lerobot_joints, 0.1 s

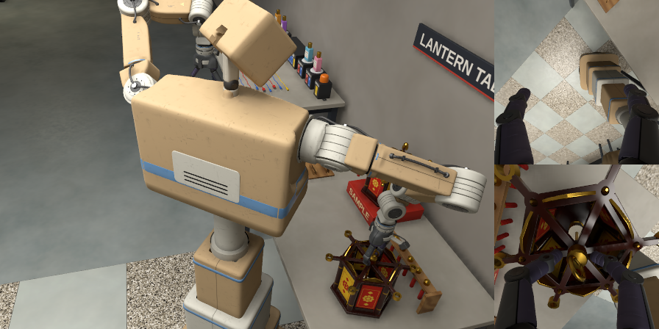R joints 44 81 -91 118 -49 -26 -40, 178 -436 205, 0 0 -100, -92 39 0, 38, tips 0 -28 146, 0 27 146. L joints 132 38 -112 111 -84 32 -111, 352 280 544, 0 0 -100, 0 -100 0, 126, tips 0 75 146, 0 -74 147. Torso joints 734. Base. Camera -760 -415 1231, 71 34 -62, 44 -90 2
{"right_j1.pos": 43.9, "right_j2.pos": 80.7, "right_j3.pos": -91.4, "right_j4.pos": 118.4, "right_j5.pos": -48.9, "right_j6.pos": -26.5, "right_j7.pos": -39.8, "right_grip.pos": 30, "right_thumb_x.pos": 0.0, "right_thumb_y.pos": -28.0, "right_thumb_z.pos": 146.2, "right_index_x.pos": 0.0, "right_index_y.pos": 26.6, "right_index_z.pos": 146.3, "left_j1.pos": 132.0, "left_j2.pos": 37.9, "left_j3.pos": -111.6, "left_j4.pos": 111.4, "left_j5.pos": -83.8, "left_j6.pos": 32.0, "left_j7.pos": -111.0, "left_grip.pos": 100, "left_thumb_x.pos": 0.0, "left_thumb_y.pos": 74.6, "left_thumb_z.pos": 146.0, "left_index_x.pos": 0.0, "left_index_y.pos": -74.0, "left_index_z.pos": 146.6, "t1.pos": 733.5, "forward.pos": 0.0, "left.pos": 0.0, "turn_left.pos": 0.0}

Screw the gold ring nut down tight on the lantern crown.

{"right_j1.pos": 43.9, "right_j2.pos": 80.5, "right_j3.pos": -91.3, "right_j4.pos": 118.5, "right_j5.pos": -49.2, "right_j6.pos": -27.1, "right_j7.pos": -67.9, "right_grip.pos": 30, "right_thumb_x.pos": 0.0, "right_thumb_y.pos": -28.0, "right_thumb_z.pos": 146.2, "right_index_x.pos": 0.0, "right_index_y.pos": 26.7, "right_index_z.pos": 146.3, "left_j1.pos": 132.0, "left_j2.pos": 38.0, "left_j3.pos": -111.6, "left_j4.pos": 111.5, "left_j5.pos": -83.8, "left_j6.pos": 32.0, "left_j7.pos": -111.0, "left_grip.pos": 100, "left_thumb_x.pos": 0.0, "left_thumb_y.pos": 74.6, "left_thumb_z.pos": 146.0, "left_index_x.pos": 0.0, "left_index_y.pos": -74.0, "left_index_z.pos": 146.6, "t1.pos": 733.5, "forward.pos": -0.1, "left.pos": -0.1, "turn_left.pos": 0.0}
